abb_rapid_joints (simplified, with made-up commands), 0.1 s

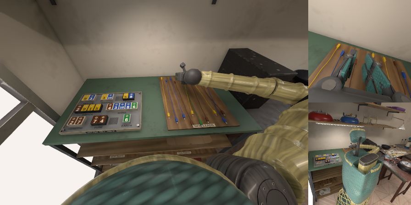R joints 117 85 63 135 33 69 79, 676 -459 112, 82 -26 -51, -30 -95 0, 26. Torso joints 497. Base. Head -22 46. Camera 125 -31 526, 64 -26 -72, -38 -93 0
MoveAbsJ [116.8,85.4,62.9,135.0,33.2,69.0,79.0], v10, fine, tool0;
g_MoveTo 25.6;
Set_torso [497.0];
Set_base [0.0,0.0,0.0];
Set_head [-22.2,46.1];

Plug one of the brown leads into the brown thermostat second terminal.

MoveAbsJ [116.1,84.4,62.3,133.4,32.4,67.7,79.7], v80, fine, tool0;
Set_head [-22.0,46.1];
